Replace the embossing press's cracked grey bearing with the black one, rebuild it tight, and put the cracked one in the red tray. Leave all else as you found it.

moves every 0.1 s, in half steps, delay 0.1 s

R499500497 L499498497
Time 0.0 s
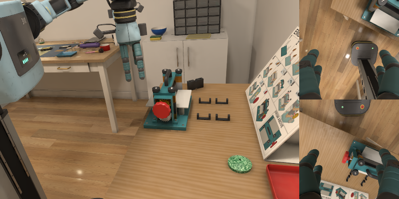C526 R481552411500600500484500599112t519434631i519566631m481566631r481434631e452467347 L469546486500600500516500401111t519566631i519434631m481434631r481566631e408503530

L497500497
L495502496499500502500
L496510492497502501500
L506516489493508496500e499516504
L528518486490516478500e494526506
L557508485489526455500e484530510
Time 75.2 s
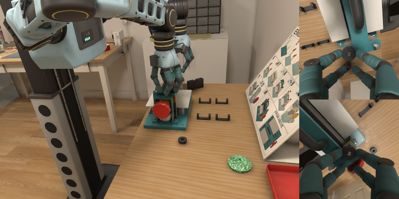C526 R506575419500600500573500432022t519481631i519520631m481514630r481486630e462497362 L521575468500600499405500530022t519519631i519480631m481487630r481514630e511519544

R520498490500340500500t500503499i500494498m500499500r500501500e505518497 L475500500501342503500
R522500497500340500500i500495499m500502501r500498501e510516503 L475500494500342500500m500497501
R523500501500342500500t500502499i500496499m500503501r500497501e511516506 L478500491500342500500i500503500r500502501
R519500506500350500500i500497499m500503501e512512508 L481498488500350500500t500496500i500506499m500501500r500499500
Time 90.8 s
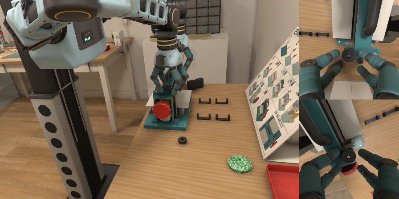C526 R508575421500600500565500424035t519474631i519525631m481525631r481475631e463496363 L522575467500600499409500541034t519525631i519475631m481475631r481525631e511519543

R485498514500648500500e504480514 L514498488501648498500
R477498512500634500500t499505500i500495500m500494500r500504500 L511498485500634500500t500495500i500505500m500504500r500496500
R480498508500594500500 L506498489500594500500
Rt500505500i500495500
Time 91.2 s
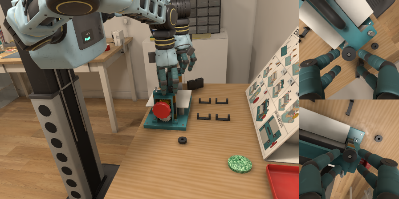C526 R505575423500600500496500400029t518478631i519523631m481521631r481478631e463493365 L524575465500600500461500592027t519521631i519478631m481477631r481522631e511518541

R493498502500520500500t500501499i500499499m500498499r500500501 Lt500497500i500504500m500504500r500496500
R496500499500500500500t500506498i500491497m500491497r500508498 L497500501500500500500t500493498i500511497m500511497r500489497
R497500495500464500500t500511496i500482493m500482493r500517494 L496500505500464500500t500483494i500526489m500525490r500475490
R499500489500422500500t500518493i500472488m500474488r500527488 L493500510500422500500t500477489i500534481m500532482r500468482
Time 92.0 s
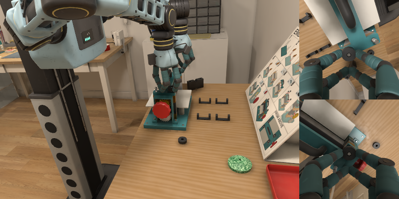C526 R505575420500600500557500418020t519482630i519519631m481505626r481493627e462495362 L522575467500600499413500550020t519518630i519481631m481494626r481506626e511519543

R519498487500340500500t500506498i500488496m500502501r500498501e502518494 L475498505500342500500t500494498i500510497m500496502r500504502
R520500492501340498500t500505499i500491498m500504502r500495502e505520497 L475500500499342502500t500495499i500508498m500494502r500506502
R522500497501340498500t500504499i500493498m500506502r500494502e510518503 L475500494499340502500t500496499i500506498m500493502r500506502
R523500501500342500500t500503500i500495499m500506503r500494502 L478500491499342502500t500497499m500494502r500506502
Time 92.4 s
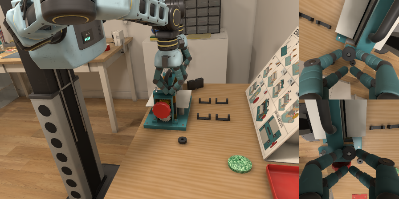C526 R509575418500600500600500491022t519481631i519519631m481508628r481489628e462498361 L519575468500600499406500466021t519518631i519481631m481489628r481511628e510519544

R521500507498350499500t500502500i500496499m500506502r500494502 L481500488501350503500t500497499i500504499m500495502r500505502
R516500509498366499500i500497499m500503501r500497501 L483500486501366503500t500498499i500503499m500498501r500503501
R510500507500406500500t500501500i500499500m500499500r500501500 L488500490500406500500t500499500i500501500m500501500r500499500
R504500506500448500500t500499500i500501500m500498499r500502499 L493500496500448500500t500501500i500499500m500502499r500498499
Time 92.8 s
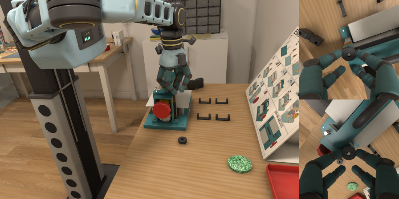C526 R512575419500600500579500562023t519480631i519520631m481513630r481485630e464501362 L516575465500600500455499411022t519519631i519480631m481485630r481515630e511520542

Rt500497500i500503500m500500499r500500499 Lt500503500i500497500m500499499r500500499
R497500501501500498500t500495499i500505500m500503499r500497499 L500500500500500500500t500505500i500495500m500496499r500504499
R492500498501538498500t500494500i500506500m500510501r500492501 L509500499500538500500t500506500i500494500m500492501r500508501
R487498494500578500500t500497500i500503500m500511502r500491502e491486495 L517498499500578500500t500504500i500497500m500492502r500509502
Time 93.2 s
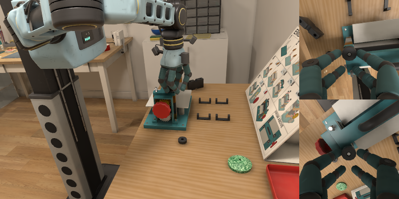C526 R512575419500600500576500565032t519476631i519524631m481514629r481483629e464501362 L516575465500600499459499409031t519524631i519476631m481483629r481517629e511520542

R482498492500616500500m500510502 L519498500500616500500m500493502r500507502
R478498495500640500500r500495501 L515498505501640498500m500495501r500505501
R477498501500652500500 L512498510499652497500
R478498510500658500500e500486506 L510498516499656497500
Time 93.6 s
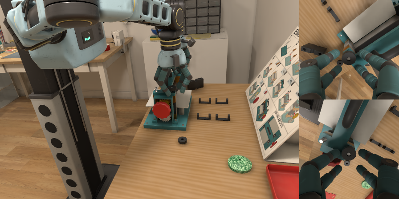C526 R509575418500600500600500501035t519475631i519525631m481524631r481476631e462499361 L519575466500600500410500456035t519526631i519474631m481476631r481524631e511520542

R484500516500660500500e505480512 L512498514498658499500
R491500522500660500500m500501500e509480518 L517500512500658500500
R494498519500658500500e509480518 L520500502500658500500r500501500
R493498515500656500500e506482514 L519500493501658498500
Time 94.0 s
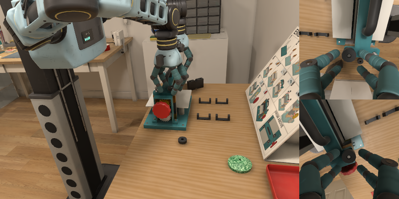C526 R507575421500600500565500424035t519475631i519525631m481524631r481476631e463496363 L522575467500600500409500541035t519526631i519474631m481475631r481524631e511519543

R486498512500650500500e503480511 L515498486499650497500
R477500512500634500500t500505500i500495500m500496500r500504500e499482508 L509498484499634497500t500495500i500505500m500504500r500496500
R480500508501594498500 L506498489500592500500
Rt500505500i500495500 L502500494500550500500t500495500i500505500m500504500
